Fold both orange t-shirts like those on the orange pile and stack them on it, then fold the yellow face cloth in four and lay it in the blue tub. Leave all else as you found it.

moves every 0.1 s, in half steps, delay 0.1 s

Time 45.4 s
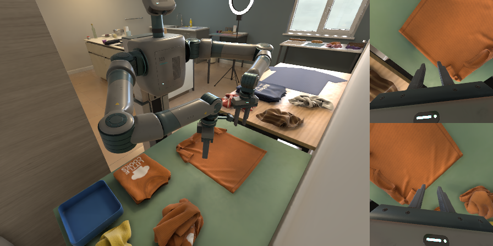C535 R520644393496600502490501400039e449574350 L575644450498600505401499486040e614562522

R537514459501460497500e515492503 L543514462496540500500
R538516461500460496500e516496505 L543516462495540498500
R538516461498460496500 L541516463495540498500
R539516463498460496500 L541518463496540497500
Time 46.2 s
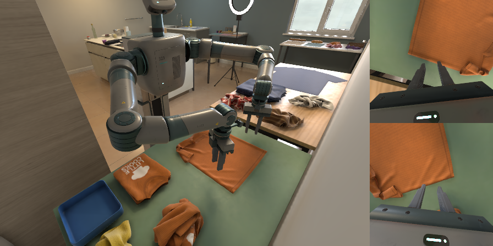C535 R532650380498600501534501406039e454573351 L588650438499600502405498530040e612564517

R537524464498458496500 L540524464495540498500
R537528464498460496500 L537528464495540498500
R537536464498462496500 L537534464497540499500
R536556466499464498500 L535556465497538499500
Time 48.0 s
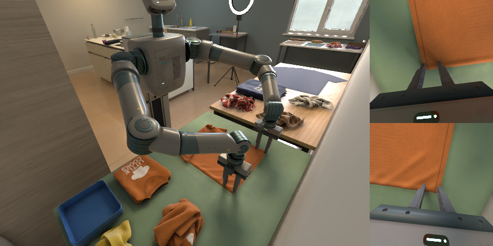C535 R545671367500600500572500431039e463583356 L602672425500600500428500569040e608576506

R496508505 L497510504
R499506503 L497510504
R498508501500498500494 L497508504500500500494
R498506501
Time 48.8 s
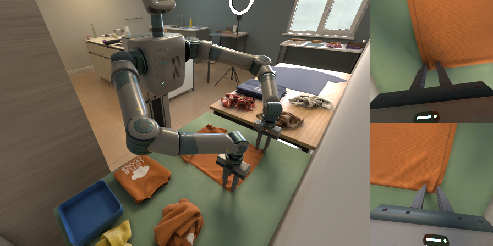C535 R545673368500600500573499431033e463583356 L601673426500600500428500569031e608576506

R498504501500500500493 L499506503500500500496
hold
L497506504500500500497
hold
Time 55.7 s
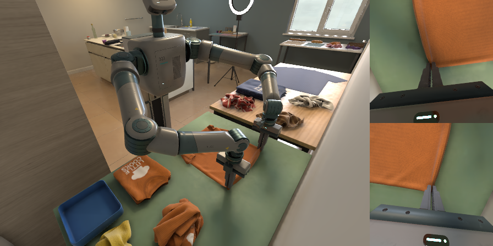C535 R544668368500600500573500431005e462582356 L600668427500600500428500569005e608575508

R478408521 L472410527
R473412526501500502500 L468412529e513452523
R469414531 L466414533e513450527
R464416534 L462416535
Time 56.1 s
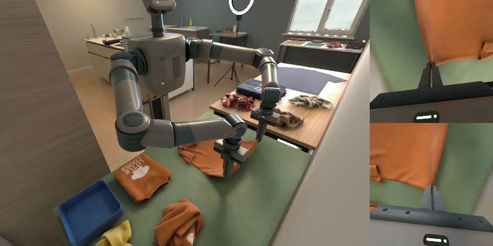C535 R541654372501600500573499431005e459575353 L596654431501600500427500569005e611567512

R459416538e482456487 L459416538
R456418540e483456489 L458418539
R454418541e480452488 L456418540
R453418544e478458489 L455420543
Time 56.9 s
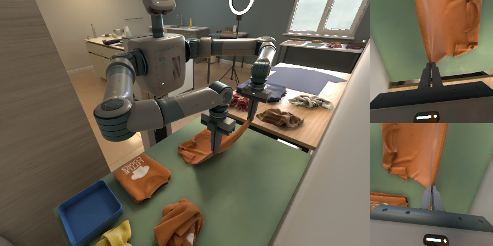C535 R528628384500600500572500431005e451561349 L583628443501600500427500569005e614553521

R455420543 L454418541
R457418542 L456420540e500450521
R456418540 L456418540
R458416539 L458418539
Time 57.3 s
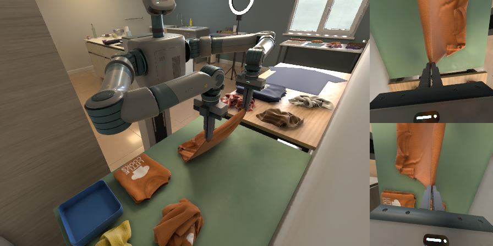C535 R521615391500600500572500431005e448555348 L576615449501600500427500569005e614546525

R458418539 L458418539
R459418541 L458418539
R458418539e496444505 L459418541
R458418539 L459418541
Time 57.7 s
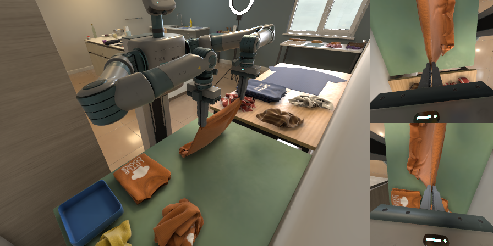C535 R514602397500600500572500431005e446547348 L570603455501600500427500569005e613538528

R458418539 L458418539
R459420541 L456418540
R457420542 L456420540
R457420542 L456420540
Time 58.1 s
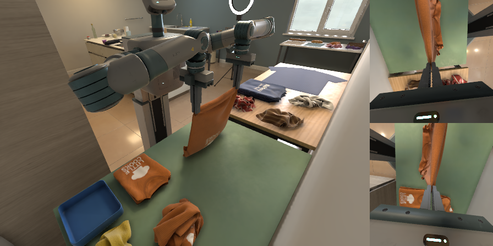C535 R508590403500600500572500431005e445538349 L563590461501600500427500569005e612529530

R457418542 L456420540
R457418542 L456420540e484444516
R457420542 L455420543
R455422543 L455420543
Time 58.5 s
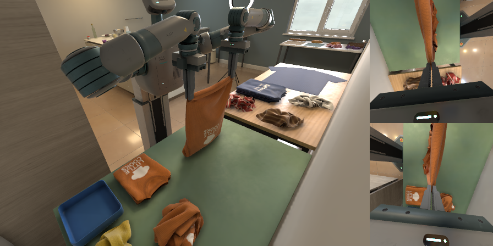C535 R501577410500600500572500431005e444529350 L557577468500600500427500569005e610521532

R455422543 L455420543
R455420543 L454420541
R455420543 L454422541
R453422544e486436524 L455422543
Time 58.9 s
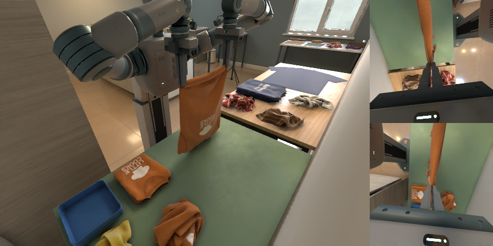C535 R495564416500600500572500431005e443520353 L550565474501600500427500569005e606512535

R453422544 L453422544
R453422544 L453422544
R453424544 L453424544e470448521
R459434538 L459434538
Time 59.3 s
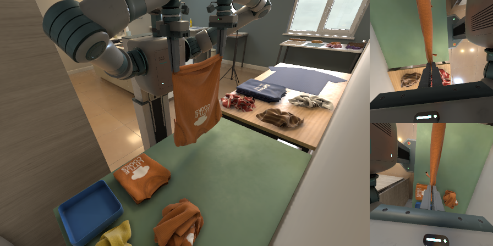C535 R488552423500600500572500431005e440509357 L543552481501600500427500569005e602503538

R466446530 L466446530
R479466521 L477466520
R488482511
L496494505
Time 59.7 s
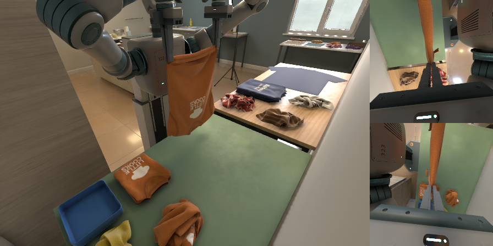C535 R483544427500600500572500431005e438502360 L538544485500600500427500569005e598497541

hold
hold
hold
hold
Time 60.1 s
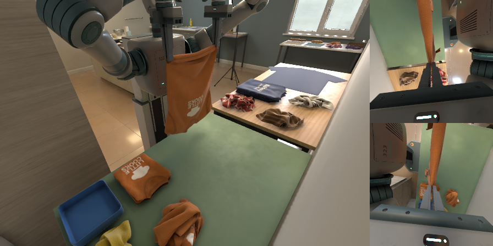C535 R483544428500600500572500431005e438501361 L538544485500600501427500569005e598496541

hold
L497498504
hold
hold
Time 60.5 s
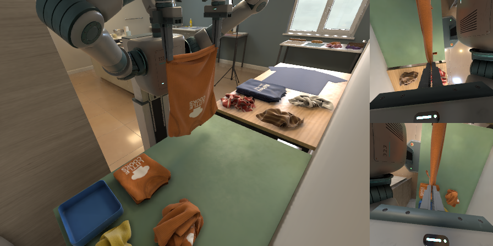C535 R483544428500600500572500431005e438501361 L538544486500600501427500569005e598496541

hold
hold
hold
hold
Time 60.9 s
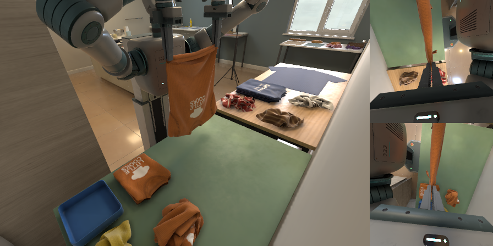C535 R483544428500600500572500431005e438501361 L538544486500600501427500569005e598496541

hold
hold
hold
hold
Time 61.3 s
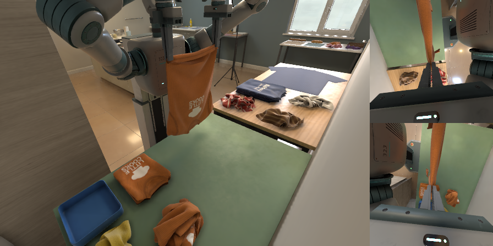C535 R483544428500600500572500431005e438501361 L538544486500600501427500569005e598496541

hold
hold
hold
hold
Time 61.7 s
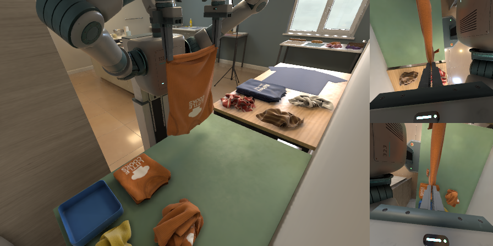C535 R483544428500600500572500431005e438501361 L538544486500600501427500569005e598496541

hold
hold
hold
hold
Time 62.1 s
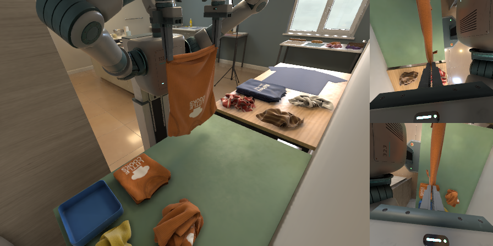C535 R483544428500600500572500431005e438501361 L538544486500600501427500569005e598496541

hold
hold
hold
hold
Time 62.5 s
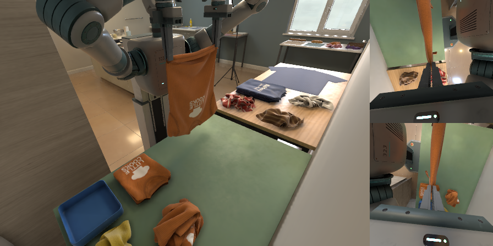C535 R483544428500600500572500431005e438501361 L538544486500600501427500569005e598496541

hold
hold
hold
hold
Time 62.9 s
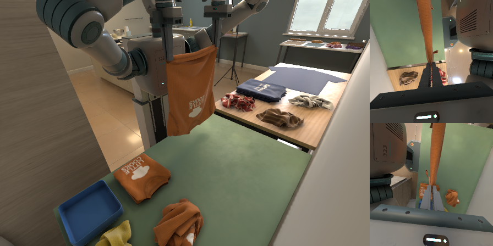C535 R483544428500600500572500431005e438501361 L538544486500600501427500569005e598496541

hold
hold
hold
hold
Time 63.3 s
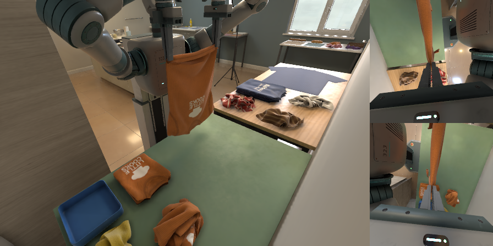C535 R483544428500600500572500431005e438501361 L538544486500600501427500569005e598496541

hold
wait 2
R493514504 L494514506
R489534509 L493534508498502501500
R486556508 L491556509
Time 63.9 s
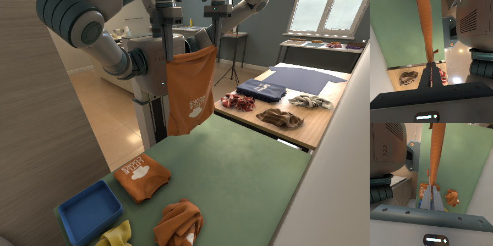C535 R483544428500600500572500431005e438502361 L538544486500600501427500569005e598496541

R491568505 L497568506
R505570493 L509570495
R521566479 L522566481
R539560463e512552477 L537560464e526546486
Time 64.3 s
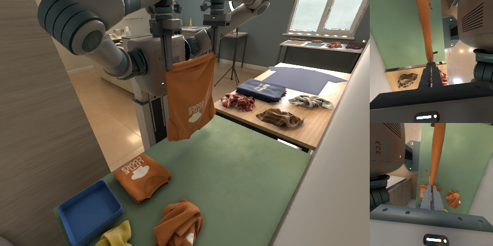C535 R481554428500600500572500431005e438506358 L537554487500600500428500569005e600501541

R551556451 L550556450e525548484
R555556447 L555556447e524550482
R552558449 L553556450
R548558451 L549558452
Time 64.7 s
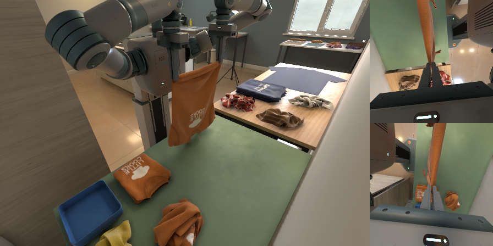C535 R489564421499600501573501431005e440515355 L544564480499600500428499569005e604508538

R546560454 L548560455
R546560454497502499500 L547562456
R547562456 L545562457
R547562456 L545562457
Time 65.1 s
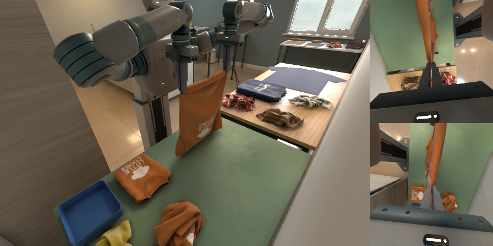C535 R496573414499600501572501431005e442524351 L552573472499600501428499569005e608516535

R545562457 L545562457
R545562457 L545562457
R542562456 L544562455
R544562455 L544562455
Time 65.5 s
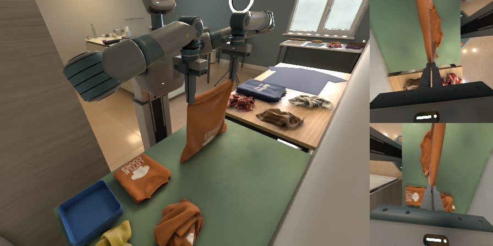C535 R504583406499600500572501431005e444533350 L560584465499600501428499569005e611525532

R544562455 L544562455e510540485
R545562457 L545562457
R545562457 L545562457
R545564457 L545562457
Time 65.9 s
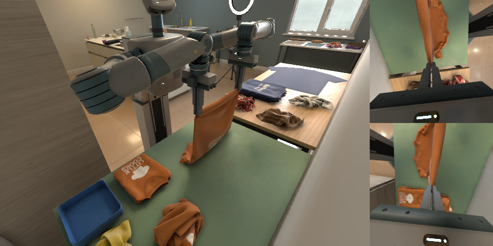C535 R511594399499600500572501431005e446541348 L567594458499600500428499569005e612531529

R545564457e513540499 L545562457
R545562457e511536499 L545562457
R545562457 L545562457
R545562457 L545564457
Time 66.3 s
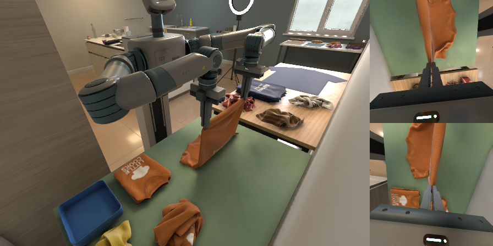C535 R519604392499600500572501431005e448547348 L574604450499600501428499569005e613538526

R545564457 L545564457
R545562457 L547564456
R545562457 L545562457
R544562455 L545562457
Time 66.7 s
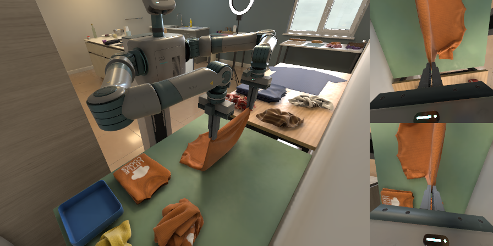C535 R526614385499600500572501431005e450553348 L582614443499600501428499569005e613545522

R544562455 L545562457
R545562457 L545562457e495534466
R545562457 L545562457
R545562457 L545562457
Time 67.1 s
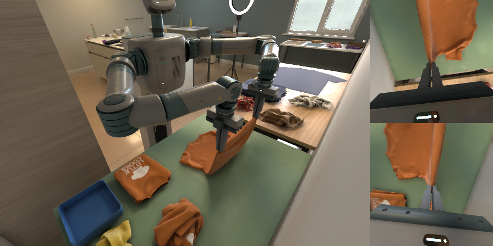C535 R534624378499600500572501431005e454559349 L589625436499600501428499569005e613551518

R544564455 L545564457
R547562456 L547562456
R546562454 L547560456
R547560456 L547560456
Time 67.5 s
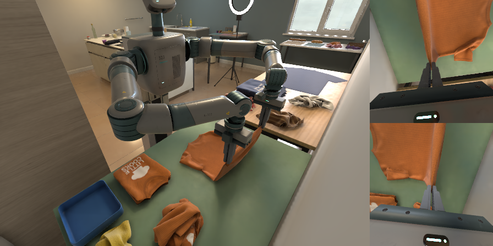C535 R541635371499600500572501431005e459564351 L597635429499600501428499569005e612556512

R545562457 L545562457
R545562457 L545562457
R543564458 L545564457
R543564458 L543564458e478538453
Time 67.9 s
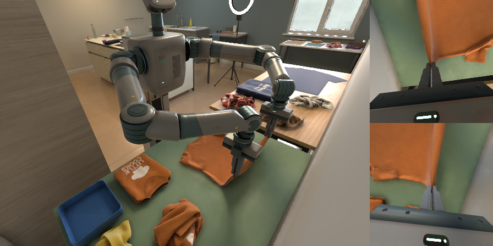C535 R548645363499600500572501431005e465569354 L604645422499600501428499569005e609562506

R541564459e547532527 L541566459e475538447
R541566462 L540566460
R541566462 L541568462
R539570463 L537570464
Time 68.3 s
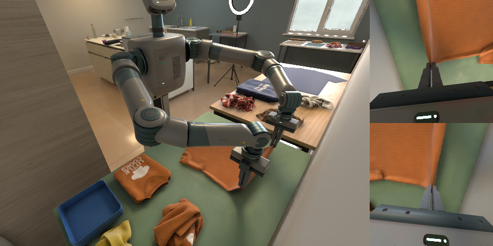C535 R555656357499600500572501431005e471575358 L611656415499600501428499569005e606568498

R535570465 L536570466
R527564471 L530562472
R521552479 L522550479
R512532489 L512532489
